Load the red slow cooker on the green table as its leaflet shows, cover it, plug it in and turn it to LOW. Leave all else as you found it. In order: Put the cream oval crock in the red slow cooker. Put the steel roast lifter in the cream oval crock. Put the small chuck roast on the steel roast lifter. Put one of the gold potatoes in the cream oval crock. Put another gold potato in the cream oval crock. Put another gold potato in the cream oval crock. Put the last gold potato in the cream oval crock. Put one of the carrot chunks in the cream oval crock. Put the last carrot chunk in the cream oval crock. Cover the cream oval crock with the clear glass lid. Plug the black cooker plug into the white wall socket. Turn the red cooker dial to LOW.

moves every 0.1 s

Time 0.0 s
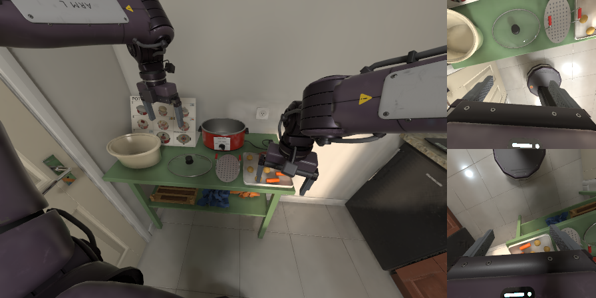C540 R540592315500600500407500538110e564490242 L450567363500600500593500462110e422499292 E522539

R501499498 L501499498
R500500498
Re500499505 L500500498e500499503
Re500496507 Le498497504
R501500499e500494508 Le497495505
Re500492509 Le496493505
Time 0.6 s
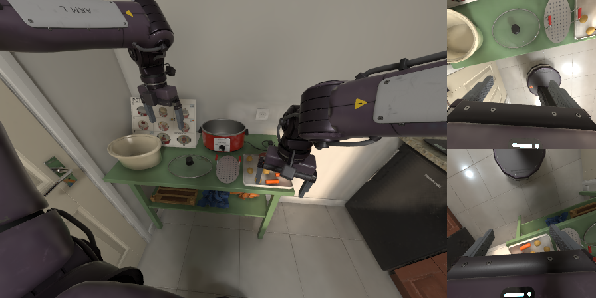C540 R540595315500600500407500538110e564491244 L450569363500600500593500462110e421500293 E522539

Re500491511 Le495491505
Re500490512 L501500498e494491506
Re500489513 Le494490507
Re500488513 Le494489507
Re500488513 Le495488507
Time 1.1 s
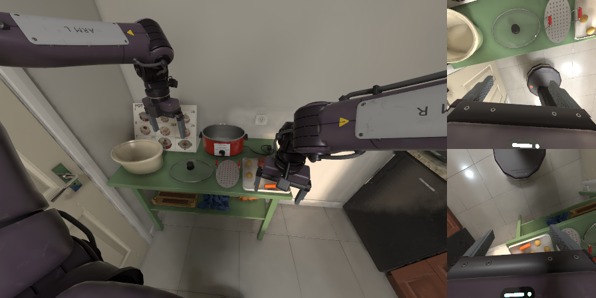C540 R540605315500600500407500538110e564494249 L450579363500600500593500462110e416504295 E522539

Re500489514 Le496488507
Re500490513 Le496488507
Re499491513 Le497490507
Re499492511 Le498490506
Re499493510 L501498499e499491506
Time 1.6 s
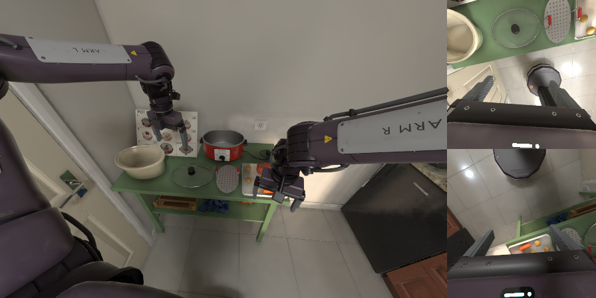C540 R540615315500600500407500538110e564498255 L450590363500600500593500462110e413509297 E522539

Re499495509 Le500493505
R501498498e499496507 L501498498e501494504
Re500498505 Le501496503
R500499498
hold
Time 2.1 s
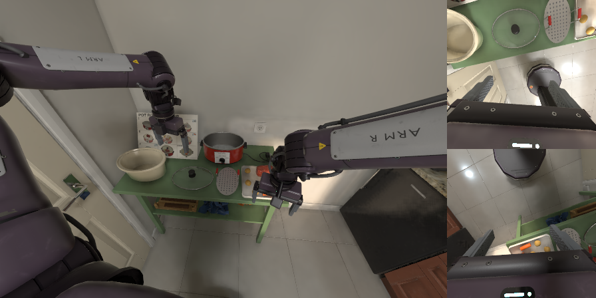C540 R540620315500600500407500538110e564500257 L450595363500600500593500462110e412510298 E522539

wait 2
L500498498
L497498499501499500500
L493497500501499499500
L489497500502498498500
L485496501502497497500
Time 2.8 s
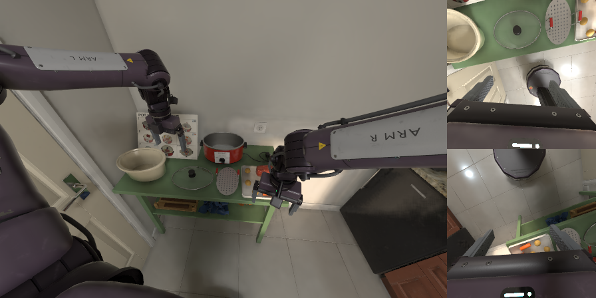C540 R540620315500600500407500538110e564500257 L447594364502600502593499464110e409511296 E522539

L481496502502496497500e490502493
L479497502503496496500e488502491
L477498501504496495500e483506489
L476500500504495495500e481510488
L475503500503495494500e480513488
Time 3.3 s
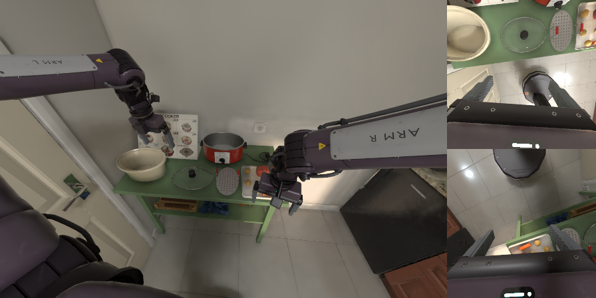C540 R540620315500600500407500538110e565500257 L435593366510599508596492471110e400515290 E522539

L476506499503495492500e479516488
L479509498504496491500e478520487
L483513498504497491500e479523488
L488517497503497491500e481527491
L495521497503498490500e483530493
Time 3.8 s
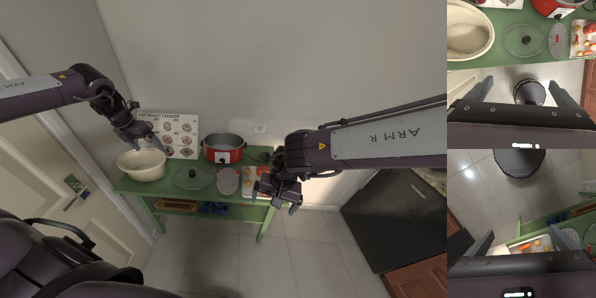C540 R540620315500600500407500538110e565500257 L424600366527595515595477477110e387527282 E522539

L504524498503500489500e485533495
L513525499503502488500e488536499
L522526499502503488500e491539503
L532526500503505488500e496539507
L541524501503506489500e499539511
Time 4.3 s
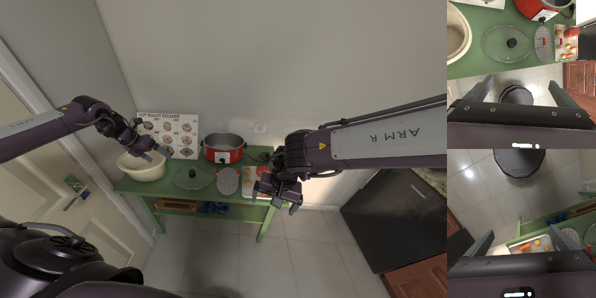C540 R540620315500600500407500538110e565500257 L433615367549586518586457472110e381547281 E522539

L549520500503508490500
L553517500504510491500e508537517
L553514499505510493500e510529520
L552510499505511496500e514522522
L549510497505511498500e516518523
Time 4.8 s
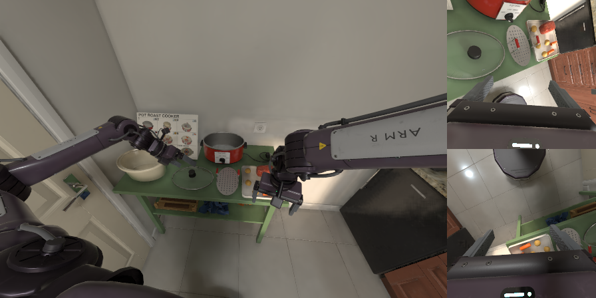C540 R540620315500600500407500538110e565500257 L461625367563576512572448454110e385563290 E522539

L544508497506511500500e517514523
L538508495506511503500e517508522
L533507495506510504500e516503520
L529505496506510505500e516500518
L525505497506509505500e516496519
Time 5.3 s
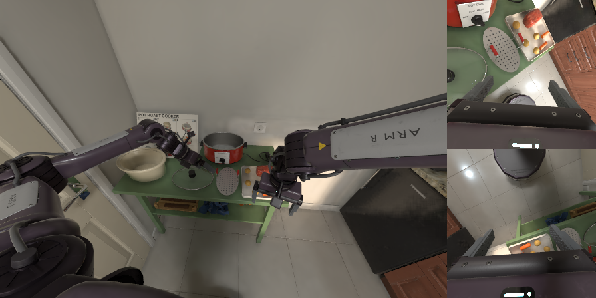C540 R540620315500600500407500538110e565500257 L482629366562578508562458434110e394567301 E522539

L522504498507509506500e515494516
L519502498507509506500e515492516
L515501498506508506500e514492514
L512501500507507506500e513491513
L509501500506506506500e512492511
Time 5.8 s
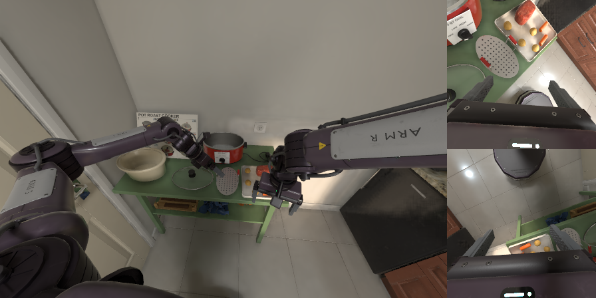C540 R540620315500600500407500538110e564500257 L491631366554584509554474420110e400562308 E522539

L507499501506505506500e511493509
L505499501505504505500e510492509
L505499500504504504500e509491508
L503499501504503504500e508492506
L502498501503502503500
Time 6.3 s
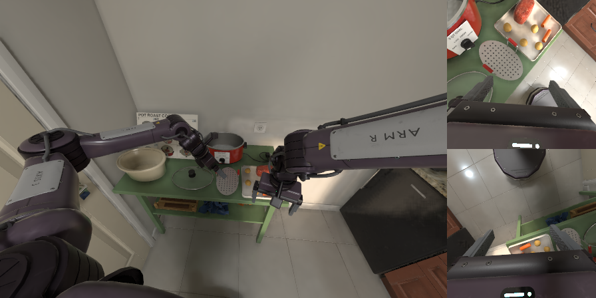C540 R540620315500600500407500538110e564500257 L494632367547588512549486414110e404558312 E522539

L501499500502501502500
hold
hold
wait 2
L501498498
L501498497
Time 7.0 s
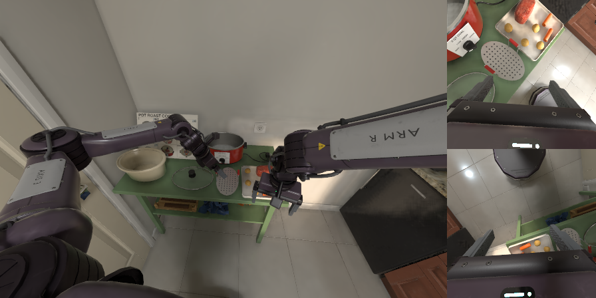C540 R540620315500600500407500538110e564500257 L494632368545588513549488413110e405557312 E522539

L501498497
hold
hold
R500501500500507500460 L502501501501500504460
R500502501500515500460 L505505505502498510460
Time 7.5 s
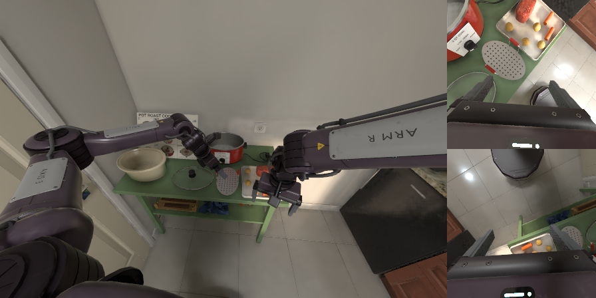C540 R540620315500600500411500545110e565501258 L495632369541590515550491414110e407557313 E522539

R500504502500525500460 L510511511503496519460
R500507504501535500460e515516512 L514515516504495527500e567489531
R500508505501539501460e527526516 L515515518505494531460
R500508504500540501467e531532518 L514513517506494530460
R499507504500541500500e521529516 L510509511505495523465e573496508
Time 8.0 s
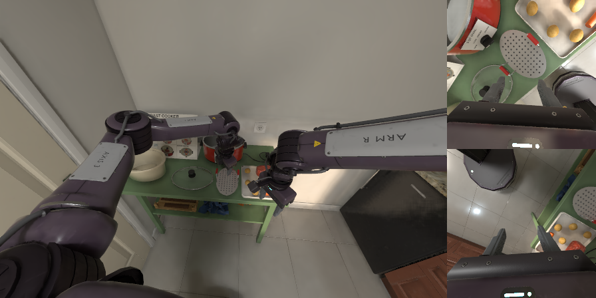C540 R539624318499600500460500592054e575511263 L501640377492597524554524419057e440553326 E522539

R498507503500541500500e510522512 L505504505503497514500e550495501
R495507503500541500500 L499500502502499507500
R495506504501541500500
R496507505500541500500
R498508506500541500500
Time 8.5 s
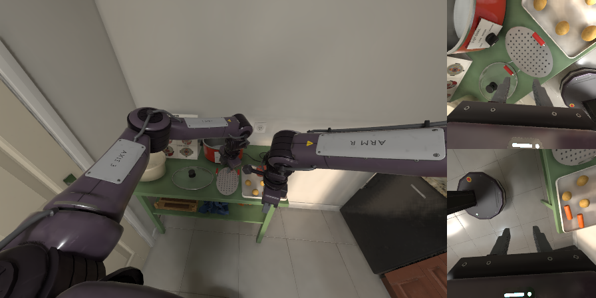C540 R538629321499600500538500592044e581521269 L502641379483595526553531421044e454551326 E522539

R499509505500541500500
R500508504500541500500
R499507504501541500500
R498507504501541500500
R498507504500541500500
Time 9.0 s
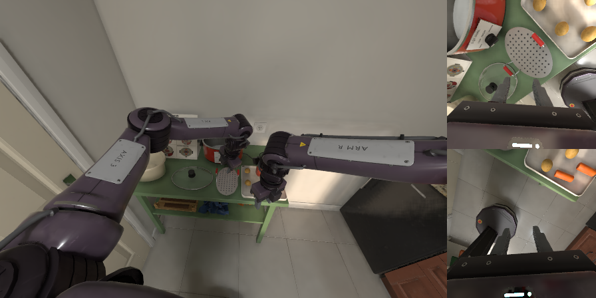C540 R537633325500600501593500537044e582531273 L502641379483595526553531421044e453551326 E522539

R498508504500541500500e497516507
R498508504500541500500
R499507505500541500500e496513506
R499507504500541500500e495513506
R498507504500541500500e495515506
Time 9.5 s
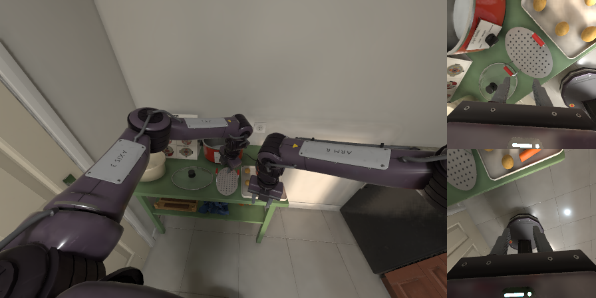C540 R535638328500600500591500459044e581539276 L502641379483595526553531421044e453551326 E522539

R498507504500540500500
R499507504500538500500
R499506503501529500500
R499503501501518500500
R501500499500509500500
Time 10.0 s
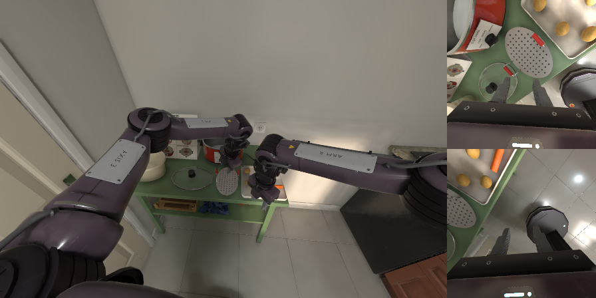C540 R535641330500600500557500418044e581546277 L502641379483595526553531421044e453551326 E522539

R500499498
hold
hold
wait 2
R501499497
hold
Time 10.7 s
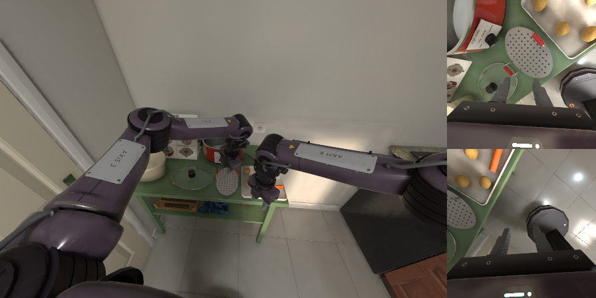C540 R535641330500600500556500417044e581546277 L502641379483595526553531421044e453551326 E522539

hold
hold
B501500502
B505501506
B510502513
L500500500 B514503521
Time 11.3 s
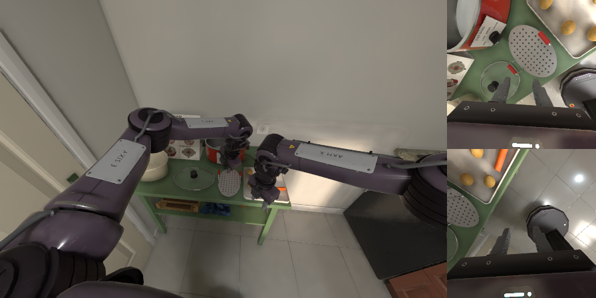C540 R535641331500600500556500417044e581546277 L502641380483595526553531421044e454551327 E522539

B519503527
B524504533
B528506539
B531507545
B534507549
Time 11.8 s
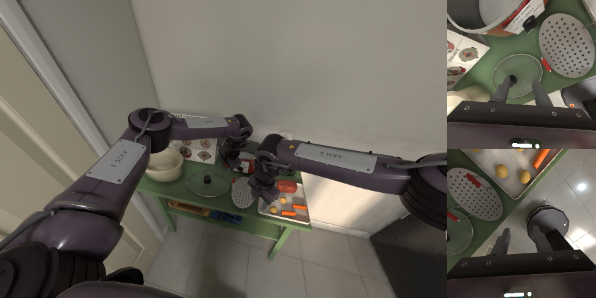C540 R535641330500600500556500417044e581546274 L502641379483595526553531421044e455551325 E522539

B537508553
B540509557
B542509560
B543509562
B543510562
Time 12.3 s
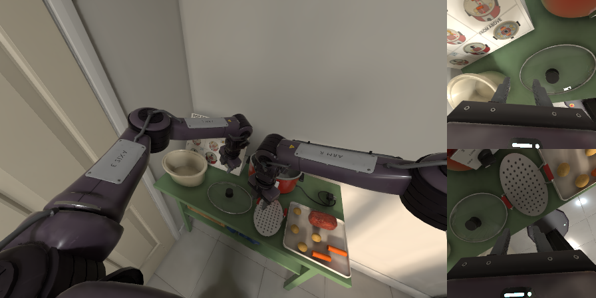C540 R535641330500600500556500417044e582546273 L502641379483595526553531421044e455551324 E522539

B544510563
B544510562
B543509562
B541509559
B539509557
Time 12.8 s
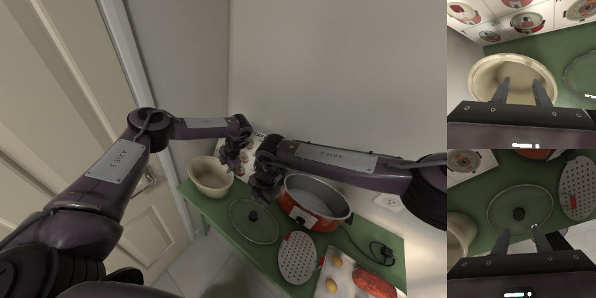C540 R535641330500600500556500417044e582546273 L502641379483595526553531421044e455551324 E522539

B537508553
B534507549
B531506544
B527505538
B523504533
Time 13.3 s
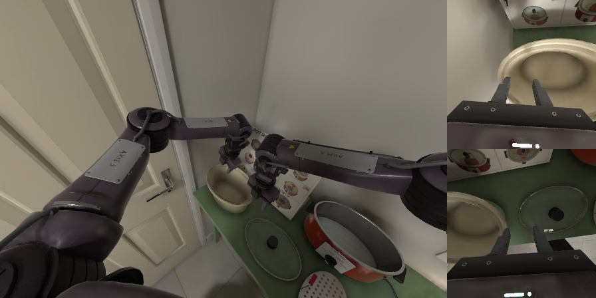C540 R535641329500600500556500417044e582546274 L502641378483595526553531421044e454551324 E522539

B519504527
B514503520
B509502513
B504500506
hold
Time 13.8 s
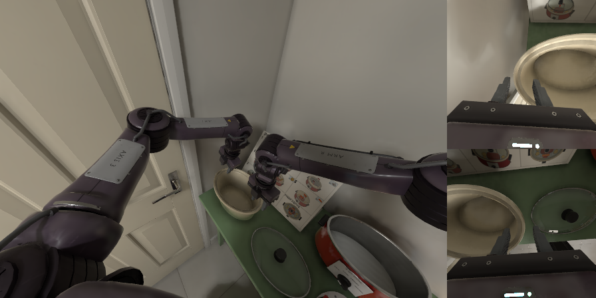C540 R535641329500600500556500417044e582546276 L502641378483595526553531421044e453551325 E522539

hold
hold
hold
hold
hold
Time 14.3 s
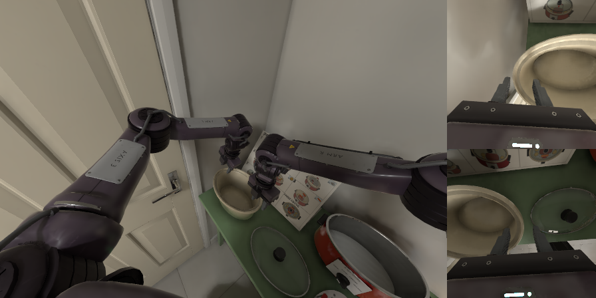C540 R535641330500600500556500417044e581546277 L502641379483595526553531421044e454551326 E522539

hold
hold
hold
L496499500500499500494
R500501499 L491502503
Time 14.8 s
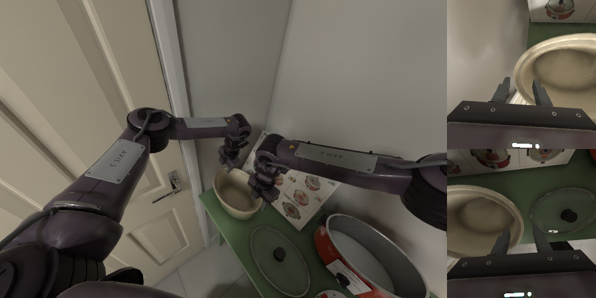C540 R535641330500600500556500417044e581546277 L501641380483595525553531421044e453551326 E522539

R498506499 L491510505
R497513498 L492517505
R497521499 L494521505
R498526499 L496521505
R499523498 L497517503
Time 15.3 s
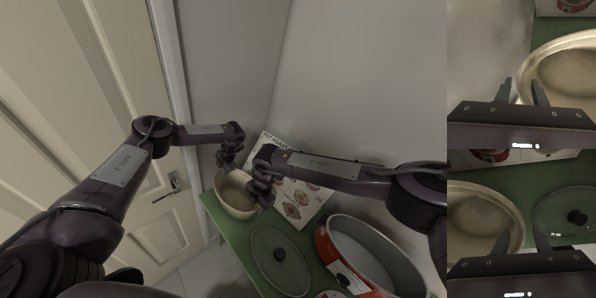C540 R533651330500600500556500417044e579552279 L497651383483595525554531421038e453556326 E522539

R500516498 L498511501
R501508498 L499505500
R501502498
hold
R501499498500500500464 L500498498501500500470
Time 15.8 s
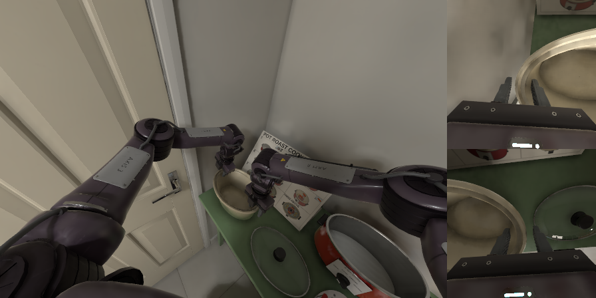C540 R533655330500600500556500417044e578554279 L497654384483595525553531421038e453558326 E522539

hold
hold
hold
hold
hold
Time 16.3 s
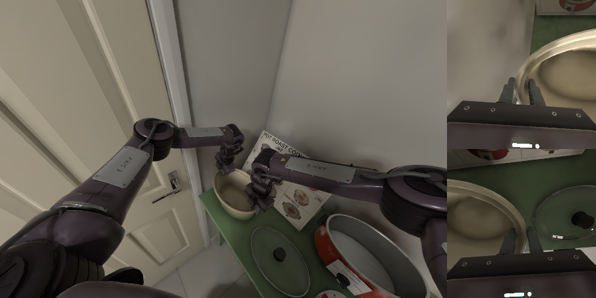C540 R533655330500600500556500417022e578554279 L497654383483595525554530421026e453558326 E522539

hold
hold
hold
hold
R501495497 L500495499
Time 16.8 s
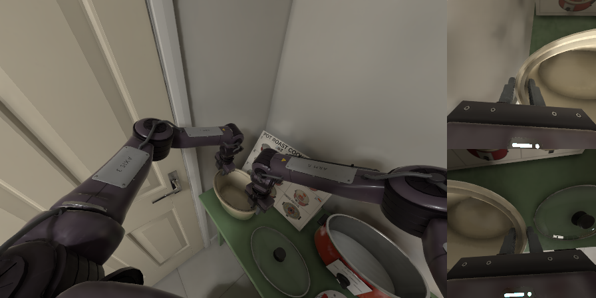C540 R533655330499600501556501417022e579554279 L497654383484596524554529421026e453558326 E522539

R501490498 L499490499
R502482498500498499500 L499482499502499501500
R503476498500497499500 L498475497502498501500
R505465498500495500500 L497467494503496502500
R509458499499494500500 L498460492503494502500e505477499
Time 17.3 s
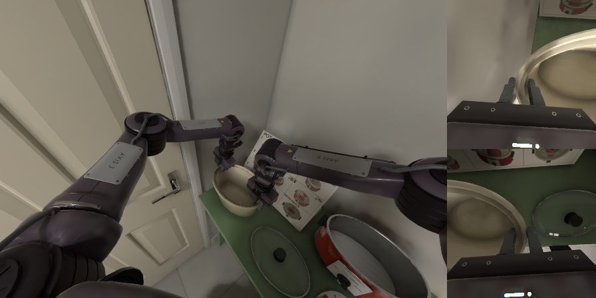C540 R535643330500600500560500420022e581549277 L496643381483596522558528424026e450554325 E522539

R514457497500493500500e503469494 L502457489503493501500e508467497
R519459494500492500500e507466489 L507458484503493501500e512463495
R526464489500492499500e514472486 L513461478502493502500e517468492
R530469484500492499500e520479483 L518465474502493502500e522471491
R535475481500492499500e522484481 L523473470502493502500e526472489
